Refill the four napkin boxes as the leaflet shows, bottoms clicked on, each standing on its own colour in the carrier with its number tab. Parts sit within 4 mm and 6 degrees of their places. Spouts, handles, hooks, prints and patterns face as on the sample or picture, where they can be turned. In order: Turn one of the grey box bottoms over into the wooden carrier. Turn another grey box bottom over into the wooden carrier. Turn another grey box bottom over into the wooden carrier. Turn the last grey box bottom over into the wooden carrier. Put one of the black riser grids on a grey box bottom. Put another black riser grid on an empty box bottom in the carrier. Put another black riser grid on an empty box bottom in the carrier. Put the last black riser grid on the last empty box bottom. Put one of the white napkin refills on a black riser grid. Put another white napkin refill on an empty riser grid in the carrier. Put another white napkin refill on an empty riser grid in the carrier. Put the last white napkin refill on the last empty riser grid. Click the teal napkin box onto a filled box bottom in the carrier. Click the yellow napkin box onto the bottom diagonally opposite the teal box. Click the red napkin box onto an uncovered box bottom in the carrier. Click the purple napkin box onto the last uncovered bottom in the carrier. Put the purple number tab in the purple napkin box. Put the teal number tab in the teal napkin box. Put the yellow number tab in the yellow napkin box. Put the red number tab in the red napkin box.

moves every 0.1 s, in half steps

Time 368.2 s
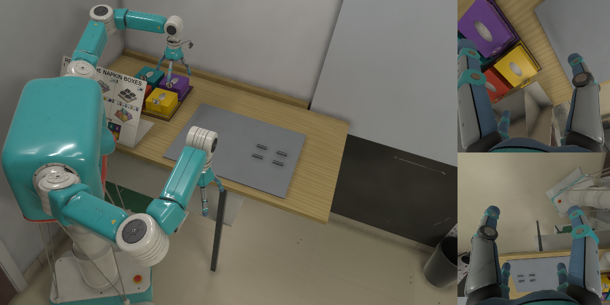C544 R499721433500600500469500595126t500427624i573500623m500573623r428500623e471686370 L462738621500600500599500486126t500573623i596500609m500428623r405500609e391687626

Li497500502r502500502
Li490500507r510500507
Li482500511r518500511
Li481500511r520500511
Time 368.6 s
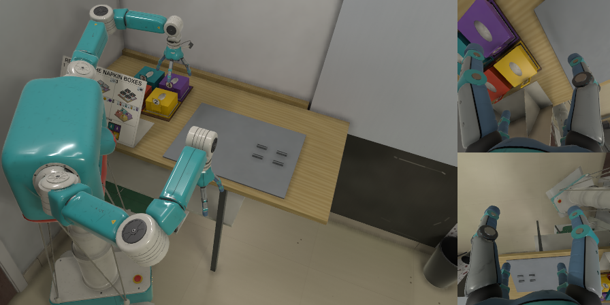C544 R499721433500600500469500595126t500427624i573500623m500573623r428500623e471686370 L462738621500600500599500486126t500573623i587500615m500428623r413500616e390687626

Li486500508r514500507
hold
hold
hold
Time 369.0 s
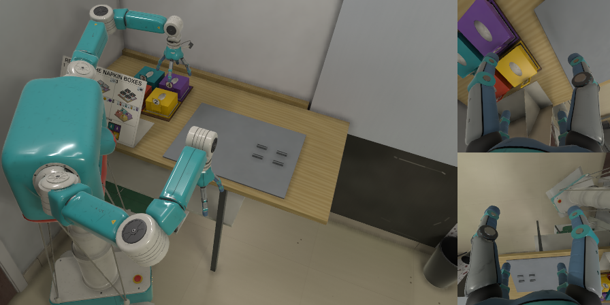C544 R499721433500600500469500595126t500427624i573500623m500573623r428500623e471686370 L462738621500600500599500486126t500573623i574500623m500428623r427500623e390687626

hold
hold
hold
hold
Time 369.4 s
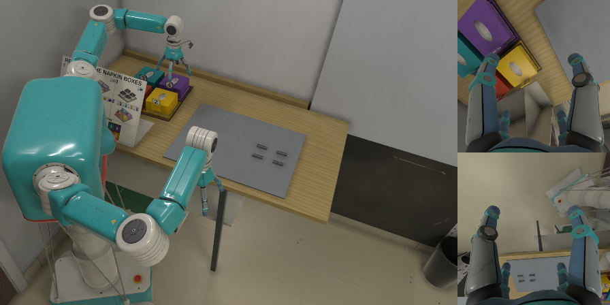C544 R499721433500600500469500595126t500427624i573500623m500573623r428500623e471686370 L462738621500600500599500486126t500573623i573500623m500428623r427500623e390687626

hold
hold
hold
hold
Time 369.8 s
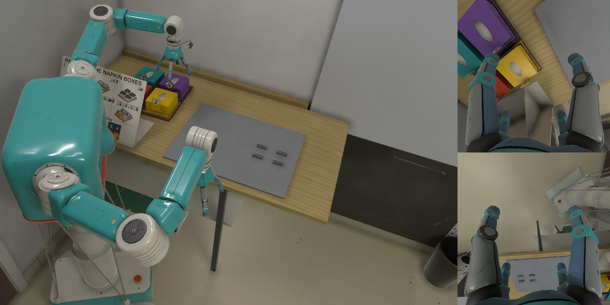C544 R499721433500600500469500595126t500427624i573500623m500573623r428500623e471686370 L462738621500600500599500486126t500573623i573500623m500428623r427500623e390687626

hold
hold
hold
hold
